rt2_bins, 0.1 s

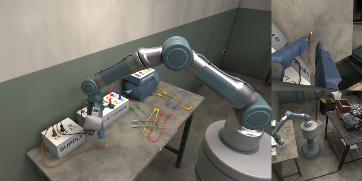R 414 519 89, -25 1 -97, -91 35 24, 27. Base. Camera -196 765 731, 70 -50 -52, -56 -83 4

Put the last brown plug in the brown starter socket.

0 127 127 119 130 131 131 179 128 128 128
